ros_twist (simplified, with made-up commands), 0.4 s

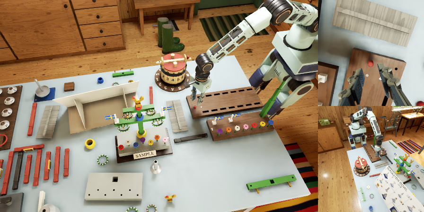R 621 143 82, -1 -1 -100, 50 -87 0, 33. Base. Camera 973 871 1108, -11 -57 -81, -98 19 0

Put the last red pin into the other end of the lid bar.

twist: {linear: {x: 0.000, y: 0.003, z: -0.041}, angular: {x: 0.00, y: 0.00, z: 0.00}}
gripper: {position: 0.033}
cmd_vel: {linear: {x: 0.000, y: 0.000}, angular: {z: 0.000}}
